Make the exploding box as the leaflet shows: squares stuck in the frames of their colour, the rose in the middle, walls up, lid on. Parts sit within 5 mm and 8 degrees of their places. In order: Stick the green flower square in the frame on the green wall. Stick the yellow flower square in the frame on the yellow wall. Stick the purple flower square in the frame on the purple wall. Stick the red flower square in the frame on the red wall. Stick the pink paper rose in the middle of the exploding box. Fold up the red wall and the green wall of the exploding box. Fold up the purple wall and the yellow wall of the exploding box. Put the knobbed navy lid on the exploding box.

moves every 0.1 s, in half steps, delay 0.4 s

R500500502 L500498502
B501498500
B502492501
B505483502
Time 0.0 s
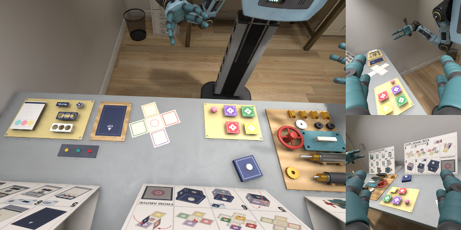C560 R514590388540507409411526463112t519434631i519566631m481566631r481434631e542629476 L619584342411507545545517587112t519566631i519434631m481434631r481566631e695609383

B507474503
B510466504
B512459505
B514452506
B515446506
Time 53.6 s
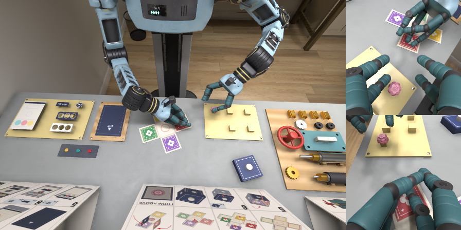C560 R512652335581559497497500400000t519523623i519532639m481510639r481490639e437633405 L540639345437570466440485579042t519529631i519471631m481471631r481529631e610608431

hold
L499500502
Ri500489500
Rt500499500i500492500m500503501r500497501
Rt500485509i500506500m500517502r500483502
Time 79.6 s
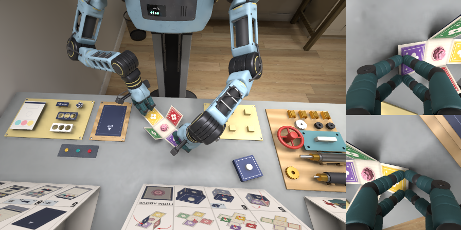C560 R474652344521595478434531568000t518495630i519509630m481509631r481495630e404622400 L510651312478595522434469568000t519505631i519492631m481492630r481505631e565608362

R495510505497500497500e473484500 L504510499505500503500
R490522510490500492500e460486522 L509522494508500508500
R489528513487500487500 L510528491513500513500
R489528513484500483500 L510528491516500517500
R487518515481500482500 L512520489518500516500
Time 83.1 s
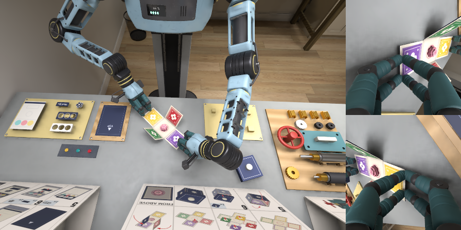C560 R471655345546577456444564553000t518498630i519507630m481507631r481495630e386611417 L512655310454577544444436553000t519505631i519492631m481491631r481505630e560605359

R523464448502450500500 L479468558502452501500
R531470450500450500500 L469474554502452501500t500498499i500505498
R539478454500450500500 L462480550502452501500
R544484461500450502500m500494498 L457486543502452500500t500498498i500504498
R550490466502450501500 L453490537502452500500
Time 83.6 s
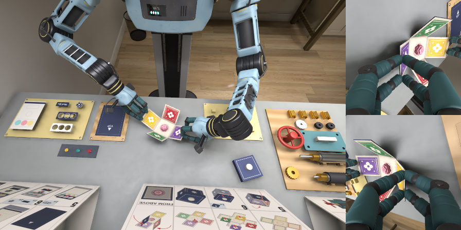C560 R470647336556578473429562533000t518498630i519507630m481507631r481495630e385606404 L514647319444579525429438533000t519505631i519492631m481492630r481505630e576618374

R550494476501460496500 L453492527502460508500t500496498i500505498m500504499r500495498
R546500487500474484500 L457498518503474520500t500495498i500505498m500505498r500494497
R542506496500488471500 L461504509503488530500i500506498
R535512500500496465500 L464508504502496534500
R533514501500500465500 L467512501500498537500t500495498
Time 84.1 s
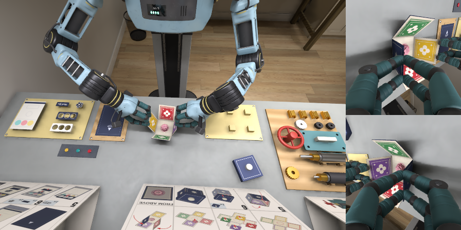C560 R477642328561579494422562507000t518496631i519504629m481505630r481496629e394608389 L506642328439579505421439508000t519505630i519495630m481494629r481505630e579624386

R531516501501500467500m500494497 L469512501498500535500i500507497
R523514503500502473500 L478510501498500527500t500494498i500509497m500506498r500494498
R515506503i500493497m500492496r500508497 Lt500492497i500511496m500508497r500492497
R499498502500500498500t500508496i500491496m500490495r500509496 L501498504500498502500t500491497i500513495m500509496r500490496
R484490502499498513500i500489495m500489494r500510495 L515490505499496488500t500490496i500514494m500511495r500489495
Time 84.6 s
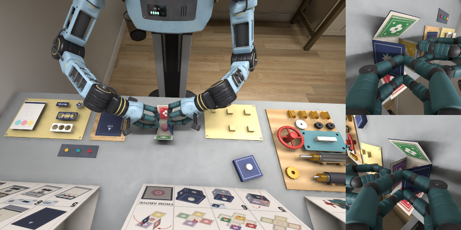C560 R486642326574567502433574498000t518495631i519504630m481506631r481495630e400612387 L498642330426567499433426498000t519505630i519494630m481494629r481504630e576629393

R471486499500492525500t500510495m500488494r500511494 L530486505500492475500i500514493r500489494
R464484496499486531500 L539484507501486469500
R457488491497482533500i500488495r500511495 L543490510503482467500
R452492488497480533500 L546494514503480467500
R452500488497482531500 L549500515503482470500i500513493m500510495r500490495
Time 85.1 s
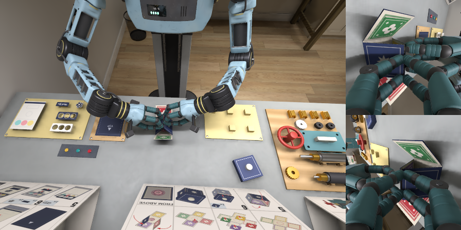C560 R488643326580560502440580499000t518495631i519506630m481506630r481494630e401614388 L496643330420560498440420498000t519505631i519494631m481493630r481505630e575630396

R453506490498488527500t501508497i500493497m500493497r500506497 L548506513504490474500t500493497i500509496m500506497r500494497
R459506491497494523500t501508497i500494497 L541504509503496479500
R466498494498498519500t501506498i500497499m500496499r500503499 L532494505504498483500i500510496m500507497r500493497
R479496497499500513500t501507497i500493497m500493497r500507497 L521488503501500487500t500492496i500512494m500509496r500491496
R490494500t500504498i500497498m500497498r500503499 L513490503t500491496i500513494m500510496r500490496
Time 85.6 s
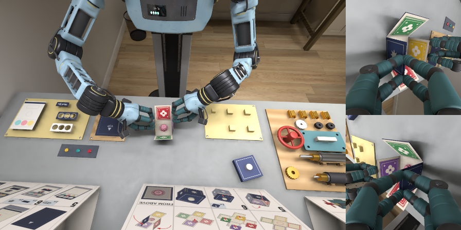C560 R479641324565576508425565490000t518495631i519506630m481506630r481494630e400607382 L505641332435576491425435490000t519505631i519494631m481493630r481505630e580628396

R497494503t500503498i500497498 Lt500491495i500514493m500511495r500489494
hold
hold
Ri500497499 Lt500494497i500509496m500506497r500494497
R500498502t500502499i500498499m500497499r500502499 L502496500t500498499i500504498m500501499r500498499
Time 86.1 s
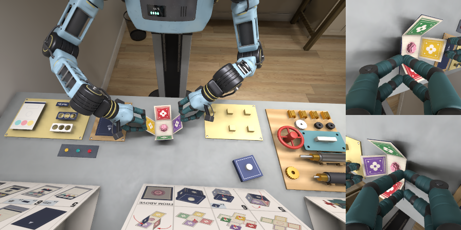C560 R473641323555583509418556487000t519495632i519507631m481506631r481494630e398604381 L511641333444583491418444487000t519505631i519493631m481493630r481505630e583626395

R497488503t500490501i500509501m500509501r500491501 L504482501t500505500i500497499m500495500r500505500
R494478508t500473502i500528502m500527502r500472502 L514468499t500516500i500486500m500485501r500516501
R493476514494498501500t500464501i500538501m500537501r500462501 L529454491493498496500t500522500i500479500m500481501r500521501
R494478520490494500500t500468499m500532500r500468500 L545450483485496489500m500483501r500519501
R499484523479488499500 L561458471475494481500m500490500r500511500
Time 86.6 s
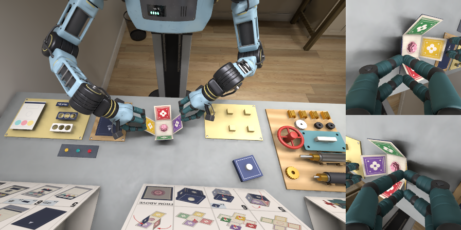C560 R472641323555583509418556487000t518494631i519507630m481507631r481494630e398604380 L512641333445583491418444487000t519505631i519493631m481492630r481505630e583626394

R502488524473484498500t500492498 L572470465468494477500t500503500
R502492524467482497500t500498499m500503499 L577482460465494473500
R502496526464482496500i500501500 L580490455463492472500t500499500i500501500
R502498526464482496500t500501500 L580494455463492472500i500501500e549474517
R504498526464480496500i500499500 L580496455461492472500
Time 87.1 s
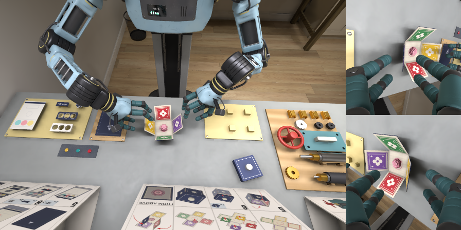C560 R471637326555584505419554480073t518455632i519544631m481544632r481457632e395603382 L520633329451585482415448490038t519528631i519473631m481473631r481527631e586624392

R503498524465480498500 L580496455461492472500
R504500526465480498500 L580496455460492470500
R504500526464482496500 L580496455460492470500
R504500526462482496500 L578496455460490470500
R504500526462480496500 L578498455461490472500
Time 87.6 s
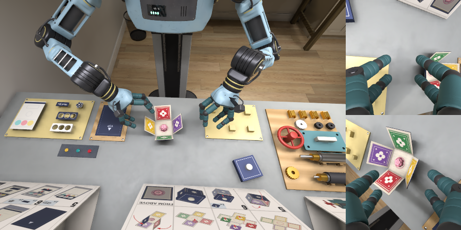C560 R472636330557582491424548457075t518455631i519546631m481545631r481455631e389602390 L536631319468585458407464497038t519527631i519473631m481472631r481527631e596619395

R504500526463480498500 L578498455463492472500e528480531
R503502524465480498500 L577502451463492472500e525482529
R503502524465482498500 L576506448463492472500
R503502524464482496500 L568516439467492475500
R504500526464482496500 L556528432473494482500
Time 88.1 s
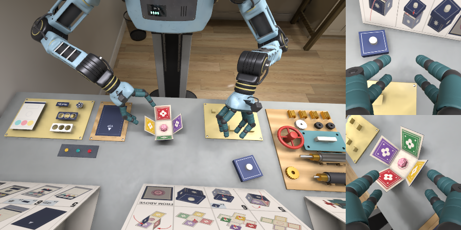C560 R473636335560577478432535436074t518455631i519545631m481545631r481455631e384601398 L552630309488575435402482498038t519527631i519473631m481472631r481527631e603615401

R502500524464480496500 L540542423
R502502524464480496500 L525550422490498494500
R503502524464480496500 L513546431
R503502522467482497500 L504538448
R502500518475488500500 L500524471
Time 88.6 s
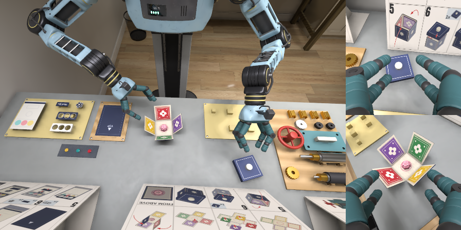C560 R473637339565569468441519421074t518455631i519545631m481545631r481455631e380598405 L567633297502560420400498496038t519527631i519473631m481472631r481527631e606613405

L499512488
R501498506496498499500
hold
hold
L498502500
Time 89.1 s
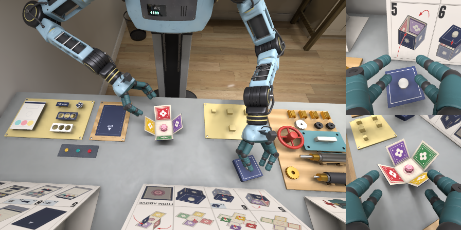C560 R474637342570560461451501413074t518455631i519545631m481545631r481455631e376594411 L569640285504558418400500495038t519527631i519473631m481472631r481527631e600617399

L499514502e502500500
R500500502 L499526502t500499500i500501500m500501500r500499500
L499536502t500496499i500507499m500506499r500494499
L499538502t500495500i500505500m500505500r500495500
L499534502t500499500i500501500m500501500r500499500
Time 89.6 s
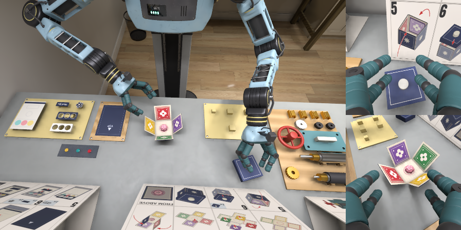C560 R474637343571559461452500412074t518455631i519545631m481545631r481455631e376594412 L569641285504558418400500495038t519527631i519473631m481472631r481527631e600617399

L500526502t500496499i500505499m500505499r500495499
L500516502t499500500i500501500m500500501r500500501
Lt500496499i500506499m500505499r500495499
Lt500495499i500508498m500508498r500492498
Lt500497500i500503500m500504500r500496500
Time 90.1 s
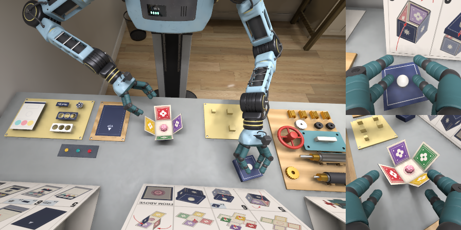C560 R474637343571559461452500412074t518455631i519545631m481545631r481455631e376594412 L569648285504558418400500495030t519523631i519477631m481476631r481524631e598619399

Lt500497501i500503501m500503501r500497501
Lt500498501i500502501m500497501r500503501
Lt500497501i500503501
L500500502t500496500i500503500
Lt500499500i500501500m500502500r500498500
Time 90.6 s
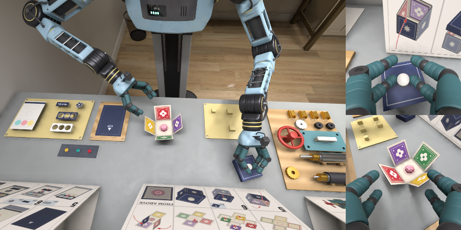C560 R474637343571559461452500412074t518455631i519545631m481545631r481455631e376594412 L569649285504558418400500495019t518518630i519483630m481482630r481518630e598619400

Lt500496498i500506497m500508498r500492498
Lt500495498i500508497m500511497r500489497
Li500508497m500510497
hold
hold
Li500501500
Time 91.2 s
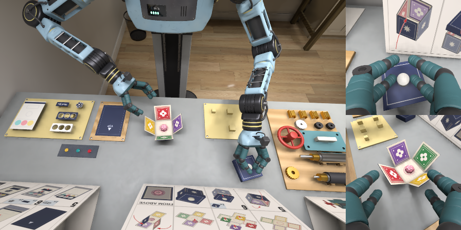C560 R474637343571559461452500412074t518455631i519545631m481545631r481455631e376594412 L569649285504558418400500495012t518515631i519487631m481482631r481518631e598619400

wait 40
L500482508
L500464516
L499436533
L498418552500500502500e540470522
L495408575504502507500
